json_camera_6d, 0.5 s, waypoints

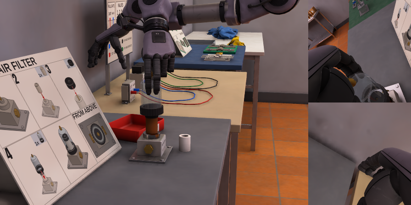R -151 -123 1579, 0 97 23, -94 -8 34, 96, tips 15 -12 123, 26 105 124, 5 106 125, -16 106 122, -40 102 103. L -7 -39 1200, 0 97 23, -6 -23 97, 45, tips 16 -16 124, 23 -76 125, 5 -75 125, -12 -43 56, -28 -41 51. Base. Camera 410, 0 -97 -23
{"right": {"position": [-0.151, -0.123, 1.579], "rotation": [-0.344, 0.212, -0.915, -0.939, -0.077, 0.335], "gripper": 0.096, "thumb": [0.015, -0.012, 0.123], "index": [0.026, 0.105, 0.124], "middle": [0.005, 0.106, 0.125], "ring": [-0.016, 0.106, 0.122], "little": [-0.040, 0.102, 0.103]}, "left": {"position": [-0.007, -0.039, 1.200], "rotation": [-0.998, 0.013, -0.059, -0.060, -0.234, 0.970], "gripper": 0.045, "thumb": [0.016, -0.016, 0.124], "index": [0.023, -0.076, 0.125], "middle": [0.005, -0.075, 0.125], "ring": [-0.012, -0.043, 0.056], "little": [-0.028, -0.041, 0.051]}, "base": [0.000, 0.000, 0.000]}

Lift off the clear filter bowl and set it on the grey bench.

{"right": {"position": [-0.151, -0.123, 1.578], "rotation": [-0.344, 0.212, -0.915, -0.939, -0.078, 0.335], "gripper": 0.096, "thumb": [0.015, -0.012, 0.123], "index": [0.026, 0.105, 0.124], "middle": [0.005, 0.106, 0.125], "ring": [-0.016, 0.106, 0.122], "little": [-0.040, 0.102, 0.103]}, "left": {"position": [-0.003, -0.042, 1.141], "rotation": [-0.722, -0.160, 0.673, 0.691, -0.162, 0.704], "gripper": 0.029, "thumb": [0.016, -0.030, 0.122], "index": [0.022, -0.069, 0.124], "middle": [0.005, -0.069, 0.123], "ring": [-0.012, -0.042, 0.056], "little": [-0.028, -0.041, 0.051]}, "base": [0.000, 0.000, 0.000]}
